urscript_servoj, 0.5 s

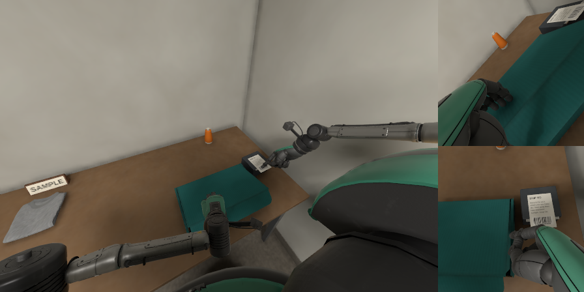R joints 37 101 -68 106 118 -43 24, 323 -397 213, -28 63 -72, 82 -24 -52, 0, tips 28 81 91, 28 109 123, 5 40 64, -10 38 59, -22 38 55. L joints 52 8 -103 105 3 -84 90, 301 -141 132, 14 -4 -99, -94 31 -14, 77, tips 15 -1 124, 21 -93 125, 4 -92 125, -13 -93 122, -28 -94 107. Torso joints 421. Base. Head -26 41. Camera 78 -37 688, 67 -33 -66, -43 -90 0
servoj([0.6480, 1.7570, -1.1861, 1.8553, 2.0648, -0.7434, 0.4173]) # right
rq_move(255) # right
set_thumb([0.028, 0.081, 0.091]) # right
set_index([0.028, 0.109, 0.123]) # right
set_middle([0.005, 0.040, 0.064]) # right
set_ring([-0.010, 0.038, 0.059]) # right
set_little([-0.022, 0.038, 0.055]) # right
servoj([0.9059, 0.1403, -1.7978, 1.8377, 0.0537, -1.4578, 1.5747]) # left
rq_move(52) # left
set_thumb([0.015, -0.001, 0.124]) # left
set_index([0.021, -0.093, 0.125]) # left
set_middle([0.004, -0.092, 0.125]) # left
set_ring([-0.013, -0.093, 0.122]) # left
set_little([-0.028, -0.094, 0.107]) # left
set_torso([0.421])
set_base([0.000, 0.000, 0.0000])
set_head([-0.4494, 0.7193])

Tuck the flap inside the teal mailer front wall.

servoj([0.6484, 1.7562, -1.1865, 1.8542, 2.0666, -0.7434, 0.4155]) # right
rq_move(32) # right
set_thumb([0.016, -0.005, 0.125]) # right
set_index([0.021, 0.105, 0.124]) # right
set_middle([0.004, 0.097, 0.126]) # right
set_ring([-0.012, 0.090, 0.124]) # right
set_little([-0.026, 0.075, 0.106]) # right
servoj([0.9059, 0.1398, -1.7976, 1.8361, 0.0554, -1.4561, 1.5737]) # left
rq_move(54) # left
set_index([0.021, -0.092, 0.125]) # left
set_ring([-0.013, -0.092, 0.122]) # left
set_little([-0.028, -0.094, 0.108]) # left
